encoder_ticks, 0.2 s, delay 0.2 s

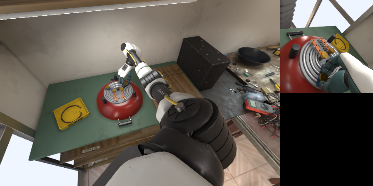R joints 45 36 46 61 -103 -97, 483 -456 130, 0 -1 -100, 18 98 -1, 19, tips 15 29 125, 24 64 126, 6 62 126, -10 40 66, -21 39 59. Torso joints 455. Base. Head -51 51. Camera 40 -65 732, 40 -49 -78, -78 -63 0
2561,2453,2573,2741,874,942,19,15,29,125,24,64,126,6,62,126,-10,40,66,-21,39,59,455,0,0,2048,1468,2627

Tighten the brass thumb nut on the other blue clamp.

2499,2475,2663,2790,913,1042,2,17,46,119,23,59,124,6,55,123,-10,40,63,-21,39,57,455,0,0,2048,1468,2627
